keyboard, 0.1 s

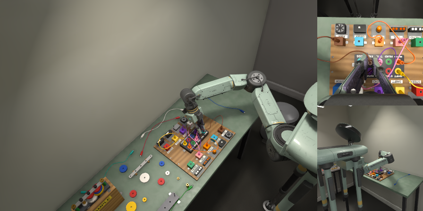R 107 1031 723, 25 94 -25, -68 -1 -73, 11. Base. Camera 1129, -10 73 67, 99 14 0

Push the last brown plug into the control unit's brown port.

> a1 f4 w1 l1 x5
